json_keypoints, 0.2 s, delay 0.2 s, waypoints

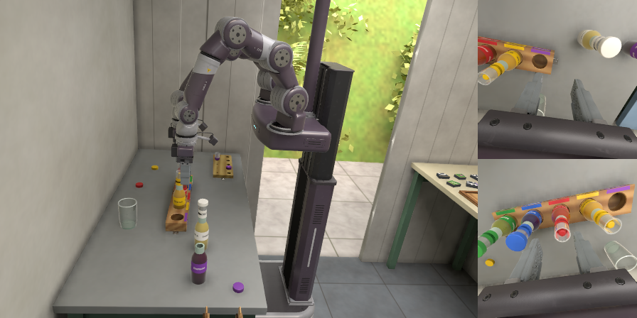R 436 84 208, 0 -1 -100, 1 100 -1, 50. L 400 303 225, -1 0 -100, 0 100 0, 46. Base. Camera 334 1348 744, -9 -92 -39, -99 7 8
{"right": {"points": [436.1, 85.2, 328.3, 435.7, 49.5, 208.5, 436.1, 119.4, 208.1]}, "left": {"points": [400.7, 303.8, 344.7, 400.1, 336.1, 224.6, 399.8, 270.6, 224.8]}, "base": [0.0, 0.0, 0.000]}

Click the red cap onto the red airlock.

{"right": {"points": [459.7, 28.2, 345.0, 458.6, -6.5, 225.0, 458.9, 63.4, 225.1]}, "left": {"points": [401.1, 302.1, 344.6, 400.4, 335.8, 224.9, 399.9, 270.2, 224.4]}, "base": [0.5, -0.4, 0.000]}
